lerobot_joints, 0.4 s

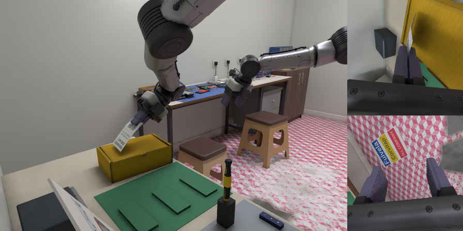R joints 45 5 -70 63 30 -60 58, 583 32 148, 38 16 -91, 3 -99 -16, 64. L joints 48 38 -83 63 29 -99 -131, 498 468 151, -16 80 -57, 11 -56 -82, 0. Torso joints 583. Base. Camera -233 626 403, 89 -35 -30, -38 -93 -2
{"right_j1.pos": 44.7, "right_j2.pos": 5.3, "right_j3.pos": -70.0, "right_j4.pos": 63.4, "right_j5.pos": 30.0, "right_j6.pos": -60.5, "right_j7.pos": 58.2, "right_grip.pos": 68, "left_j1.pos": 47.9, "left_j2.pos": 37.6, "left_j3.pos": -83.0, "left_j4.pos": 63.0, "left_j5.pos": 28.6, "left_j6.pos": -99.3, "left_j7.pos": -130.7, "left_grip.pos": 0, "t1.pos": 583.0, "forward.pos": 0.0, "left.pos": 0.0, "turn_left.pos": 0.0}

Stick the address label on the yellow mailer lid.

{"right_j1.pos": 44.6, "right_j2.pos": 5.3, "right_j3.pos": -70.0, "right_j4.pos": 63.5, "right_j5.pos": 30.0, "right_j6.pos": -60.5, "right_j7.pos": 58.2, "right_grip.pos": 68, "left_j1.pos": 47.2, "left_j2.pos": 36.6, "left_j3.pos": -83.1, "left_j4.pos": 61.1, "left_j5.pos": 28.3, "left_j6.pos": -98.1, "left_j7.pos": -130.4, "left_grip.pos": 0, "t1.pos": 582.9, "forward.pos": -0.1, "left.pos": 0.2, "turn_left.pos": 0.0}
